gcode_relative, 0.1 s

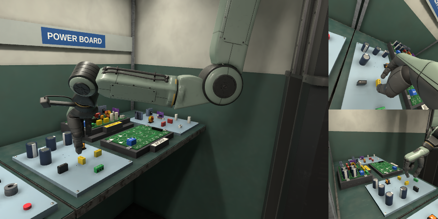R 540 50 74, 0 0 -100, 69 -72 0, 10, tips 20 36 149, 21 77 151, 8 53 90, -13 49 80. Camera 93 596 370, 27 -93 -24, -96 -29 4

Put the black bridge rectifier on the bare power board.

G91 G1 X5.3 Y10.5 Z-3.3 A0.0 B0.0 C4.1 S10.1
